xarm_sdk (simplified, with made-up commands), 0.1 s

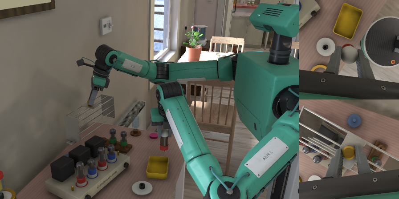R 773 -154 294, 36 3 -93, 7 -100 -1, 24. L 494 58 239, -1 -35 -94, -100 2 0, 28. Base. Camera 677 1036 806, -12 -91 -40, -99 12 1
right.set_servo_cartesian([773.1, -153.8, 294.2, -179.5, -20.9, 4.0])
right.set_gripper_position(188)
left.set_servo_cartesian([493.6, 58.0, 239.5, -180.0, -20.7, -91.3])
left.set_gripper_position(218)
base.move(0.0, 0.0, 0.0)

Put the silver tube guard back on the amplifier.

right.set_servo_cartesian([767.3, -102.8, 302.8, -179.3, -21.0, 2.9])
right.set_gripper_position(0)
left.set_servo_cartesian([493.3, 58.0, 239.9, -180.0, -20.7, -91.3])
left.set_gripper_position(2)
